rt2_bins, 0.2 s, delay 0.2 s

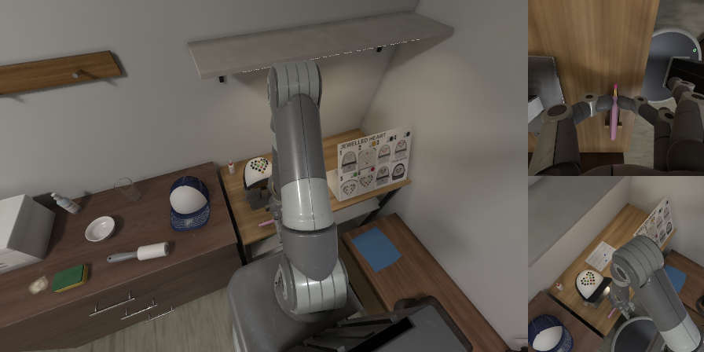R 384 -98 800, -3 1 -100, -100 2 3, 4, tips 0 -16 158, 30 95 176, 0 11 160, -30 94 176. Camera 9 128 1708, 56 -23 -80, -38 -93 0

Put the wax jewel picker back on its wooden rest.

0 128 128 128 128 128 128 246 128 124 130 128 128 128 128 135 131 128 128 128
